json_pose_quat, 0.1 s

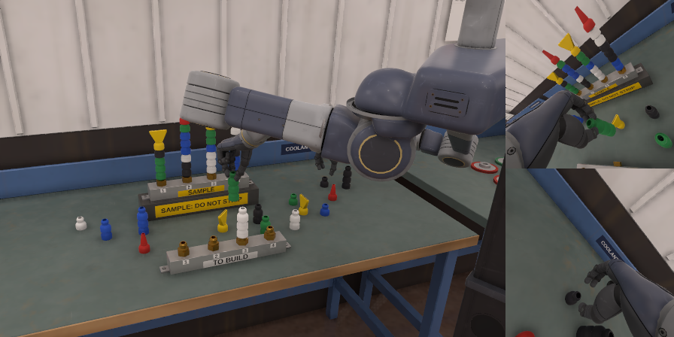R 568 -413 918, 5 -12 -99, 96 -25 8, 38, tips 15 20 124, 24 73 125, 7 74 125, -10 40 66, -21 39 60. L 562 66 1051, 11 9 -99, -99 13 -9, 12, tips 15 -34 124, 23 -61 125, 7 -62 125, -10 -43 56, -22 -41 51. Base. Camera -221 866 1555, 61 -68 -40, -74 -67 2
{"right": {"position": [0.568, -0.413, 0.918], "rotation": [0.066, 0.791, 0.608, -0.017], "gripper": 0.038, "thumb": [0.015, 0.020, 0.124], "index": [0.024, 0.073, 0.125], "middle": [0.007, 0.074, 0.125], "ring": [-0.010, 0.040, 0.066], "little": [-0.021, 0.039, 0.060]}, "left": {"position": [0.562, 0.066, 1.051], "rotation": [0.068, -0.660, 0.748, -0.003], "gripper": 0.012, "thumb": [0.015, -0.034, 0.124], "index": [0.023, -0.061, 0.125], "middle": [0.007, -0.062, 0.125], "ring": [-0.010, -0.043, 0.056], "little": [-0.022, -0.041, 0.051]}, "base": [0.000, 0.000, 0.000]}

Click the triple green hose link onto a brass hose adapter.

{"right": {"thumb": [0.014, 0.020, 0.124], "middle": [0.007, 0.073, 0.125]}, "left": {"position": [0.559, 0.126, 1.050], "rotation": [0.068, -0.689, 0.722, 0.000], "gripper": 0.000, "thumb": [0.017, -0.053, 0.117], "index": [0.022, -0.052, 0.122], "middle": [0.006, -0.051, 0.120], "little": [-0.021, -0.041, 0.051]}}
